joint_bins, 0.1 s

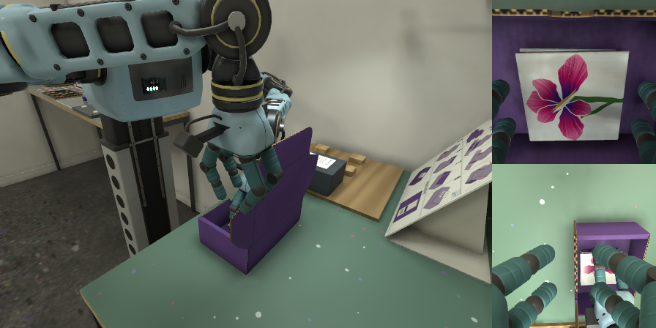R joints 96 38 -86 80 99 -95 -136, 540 -180 214, -2 10 -99, -100 1 3, 30, tips 19 -23 131, 19 23 131, -19 23 131, -19 -23 131. L joints 66 4 -77 74 64 -94 -24, 474 -40 47, 0 0 -100, 1 100 0, 104, tips 19 60 131, 19 -60 131, -19 -60 132, -19 60 132. Torso joints 698. Base. Camera 733 -418 416, -55 70 -45, 78 62 3

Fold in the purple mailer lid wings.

128 128 128 128 128 128 128 68 128 128 128 128 128 128 128 128 128 128 128 128 128 128 128 128 128 128 128 237 128 128 128 128 128 128 128 128 128 128 128 128 128 128 128 128
